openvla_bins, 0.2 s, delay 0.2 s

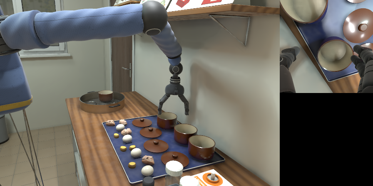R 202 111 1257, -1 96 29, -99 -5 10, 138, tips 0 -81 177, 15 79 178, -15 79 179. Base. Camera 599, 2 -96 -29

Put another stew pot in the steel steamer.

118 129 142 128 128 128 224 128 128 128 128 126 128 128 126 128 128 128 128
